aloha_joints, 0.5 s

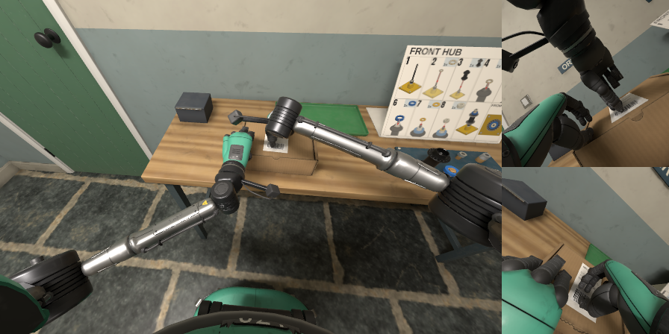R joints 68 26 -73 99 24 -82 71, 563 -23 94, 11 0 -99, 99 -6 11, 11, tips 12 35 124, 24 61 125, 6 61 125, -10 41 66, -21 39 60. L joints 25 31 -55 112 -50 -55 81, 544 51 97, 76 -5 -64, -64 4 -77, 10, tips 15 -36 124, 24 -60 125, 7 -61 126, -10 -41 66, -21 -40 59. Torso joints 242. Base. Head 5 45. Camera 133 6 508, 61 6 -79, 8 -100 -1
[0.434, 0.539, -0.956, 1.955, -0.873, -0.953, 1.412, 0.10, 0.015, -0.036, 0.124, 0.024, -0.060, 0.125, 0.007, -0.061, 0.126, -0.010, -0.041, 0.066, -0.021, -0.040, 0.059, 1.179, 0.454, -1.277, 1.728, 0.412, -1.425, 1.248, 0.11, 0.012, 0.035, 0.124, 0.024, 0.061, 0.125, 0.006, 0.061, 0.125, -0.010, 0.041, 0.066, -0.021, 0.039, 0.060, 0.242, 0.000, 0.000, 0.000, 0.079, 0.781]

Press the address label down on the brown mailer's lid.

[0.438, 0.539, -0.957, 1.946, -0.862, -0.942, 1.412, 0.22, 0.014, -0.025, 0.126, 0.024, -0.061, 0.125, 0.007, -0.061, 0.126, -0.010, -0.041, 0.066, -0.021, -0.040, 0.059, 1.229, 0.337, -1.245, 1.438, 0.452, -1.298, 1.128, 0.19, 0.018, 0.029, 0.126, 0.023, 0.061, 0.125, 0.006, 0.061, 0.125, -0.010, 0.041, 0.066, -0.021, 0.039, 0.060, 0.242, 0.000, 0.000, 0.000, 0.079, 0.780]
